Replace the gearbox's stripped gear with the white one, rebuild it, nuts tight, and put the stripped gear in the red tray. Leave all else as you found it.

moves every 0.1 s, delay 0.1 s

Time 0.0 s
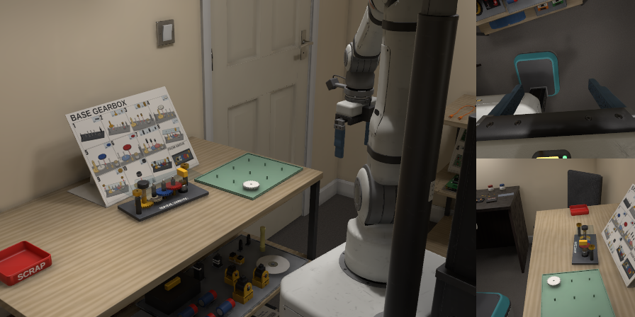C522 R572624569500600500575500567110e571515491

hold
B503500502
B511500507
B522500515
B533501524
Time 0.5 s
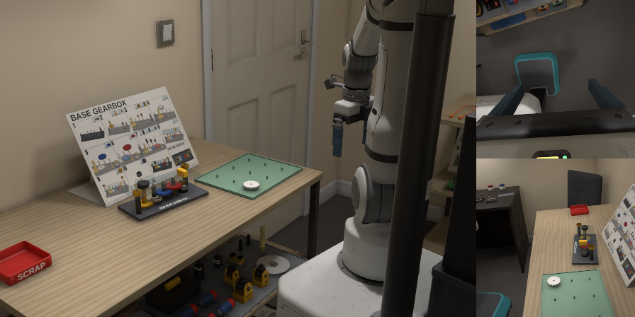C522 R570624571500600501574500567110e570515492

B541501532
B547501537
B549502541
R499500500 B549502543
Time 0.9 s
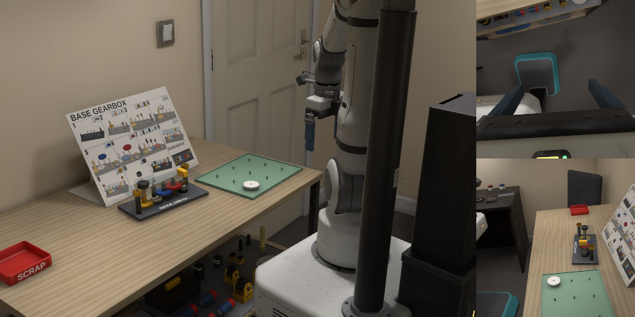C522 R552624583500600501571500571110e558515503

R499500500 B545502542
B539503538
B530503531
B518503520
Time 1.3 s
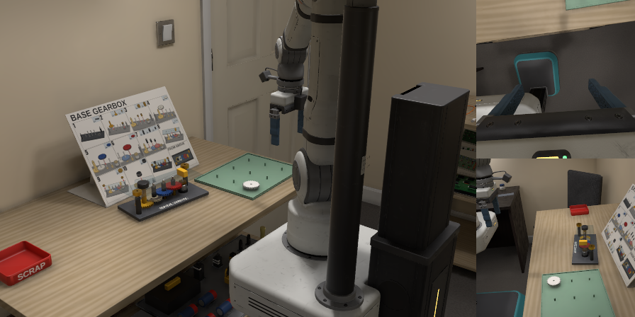C522 R531624594500600500564500577110e544515515

hold
R502499499
hold
hold
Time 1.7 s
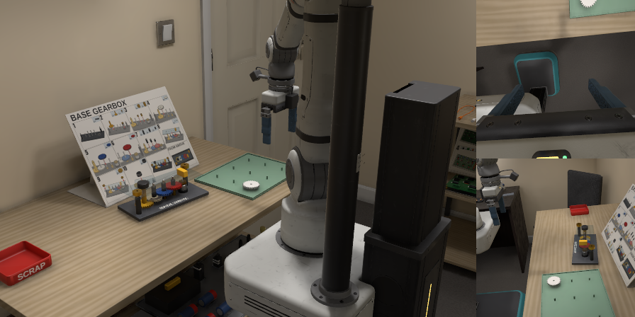C522 R527624595500600500562500578110e540515518

hold
hold
R491503502500505500500 B500500500
R479506505500512500500
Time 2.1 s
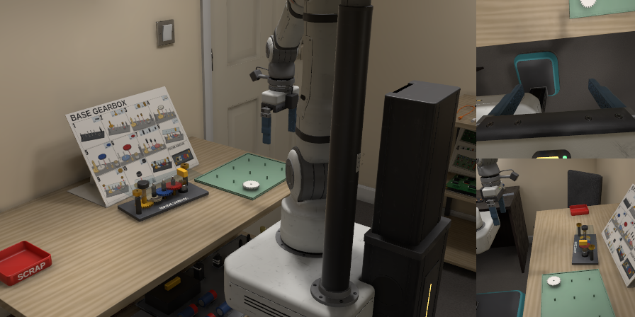C522 R527624595500600500563500578110e540515518

R463510508500520500500
R453513510500526500500
R447515511500529500500
R445516512500530500500
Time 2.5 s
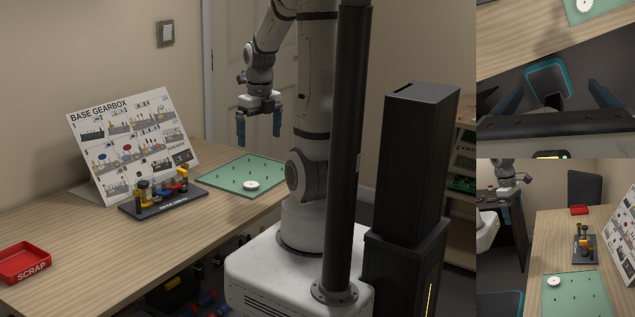C522 R511628599500600500583500555110e537515526

R445516512500530501500
R445516512500530501500
R445516512501530501500
R445516512501531500500
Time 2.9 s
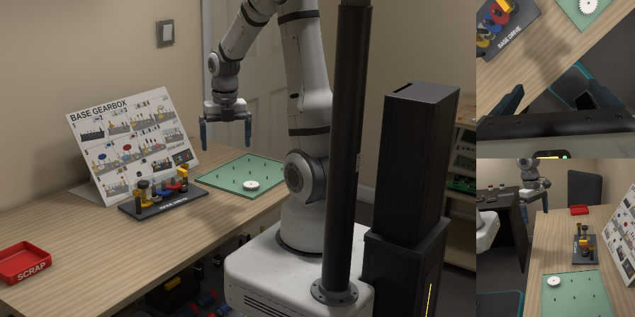C522 R488635604501600500599499515110e527518539

R445515512500531501500
R445515512500530501500
R445516512500530501500
R445516512500530501500
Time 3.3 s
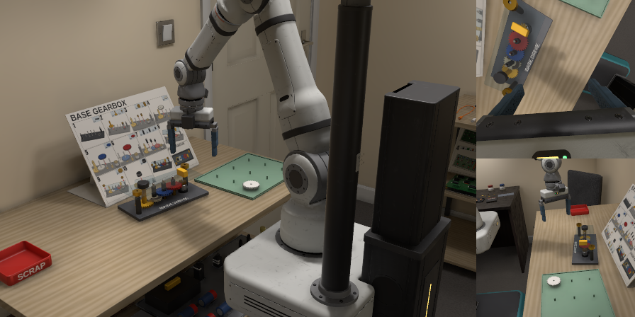C522 R465641609501600500596499471110e513525550

R446516513501530501500
R448515512501529500500
R458512509500523500500
R470508506500516501500
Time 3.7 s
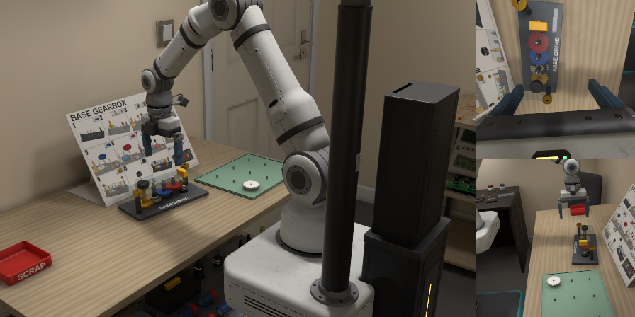C522 R443648613501600500576499435110e499535559

R486503504501509501500
hold
R500500500
hold
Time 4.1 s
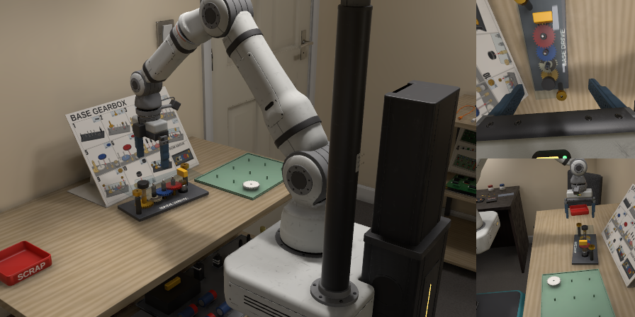C522 R438649615500600500568500427110e493539561

R499501500500500500460
R496506500500500500460
R493513499499499500460
R487524499499499500460
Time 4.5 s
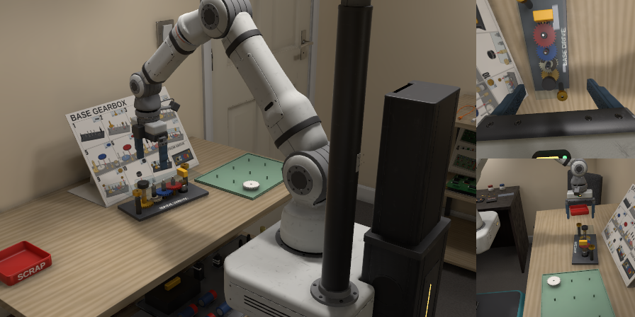C522 R437651614500600500568500427101e493539561

R482532499500500501460
R483533499500500501461
R489528499
R495518499
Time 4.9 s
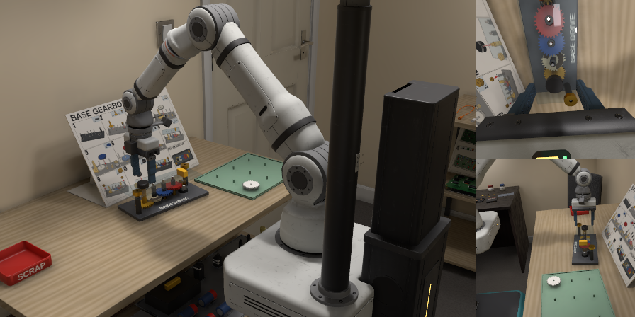C522 R431663614500600500569500427065e486547565

R499511499
hold
hold
hold
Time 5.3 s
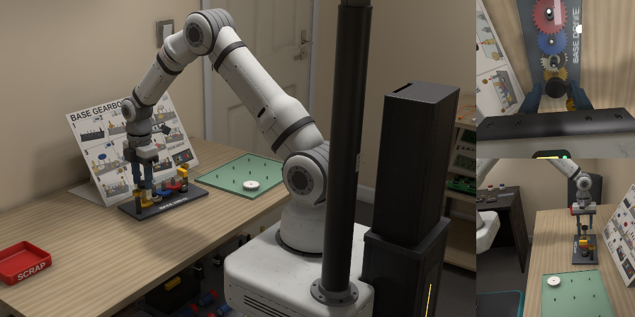C522 R430667614500600500569500427048e484550566

R500500500500500500460
R500500500500500500460
R500500500500500500460
R500499500500500500464
hold
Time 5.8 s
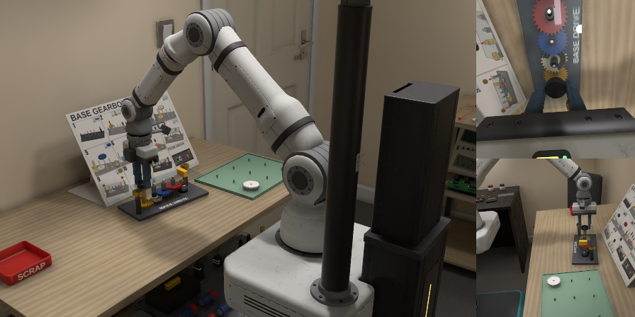C522 R430667614500600500569500427034e484550566

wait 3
R500498500
R500495500
R500494500
R500494500
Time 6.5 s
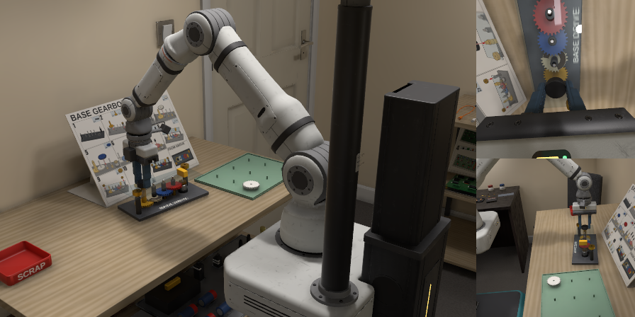C522 R430667614500600500569500427033e484549566

hold
R500498500
hold
hold
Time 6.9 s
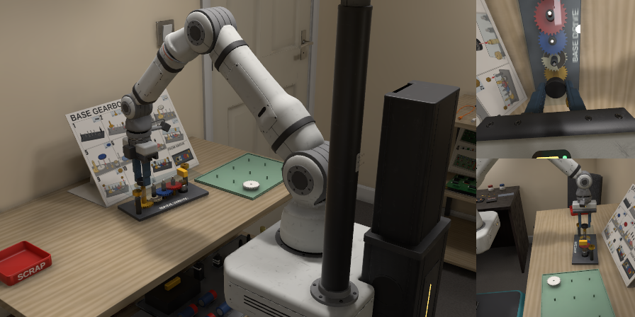C522 R430665614500600500569500427033e484549566

R500492500
R498485498
R488483486
R477488473
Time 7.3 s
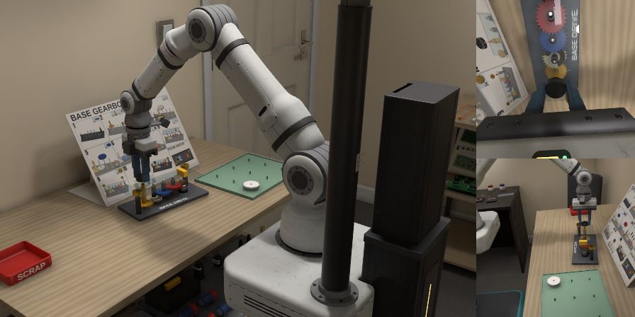C522 R429661613499600500569500427033e485547565

R467497464
R464506461
R467519463
R472528469
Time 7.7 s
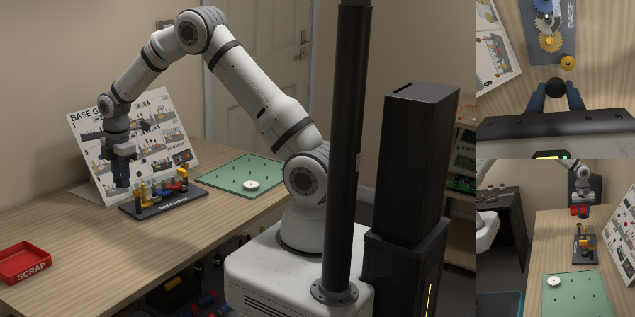C522 R416661598500600500569500427033e480547558

R484538482
R494544493
R500544500
R501538500
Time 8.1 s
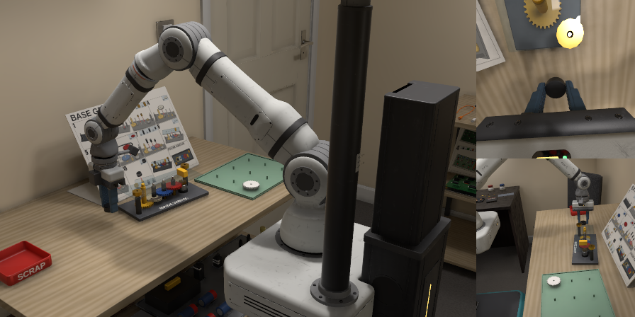C522 R410678592500600499569500427033e471556557

R501525500
R501513500
hold
hold
